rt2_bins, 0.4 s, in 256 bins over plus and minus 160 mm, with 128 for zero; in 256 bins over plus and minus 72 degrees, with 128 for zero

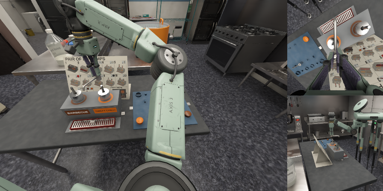R 576 372 1083, 0 -1 -100, 10 99 -1, 6. Base. Camera 235 25 1336, 69 22 -69, 30 -95 0

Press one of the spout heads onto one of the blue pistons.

0 89 201 135 128 128 164 255 128 128 128
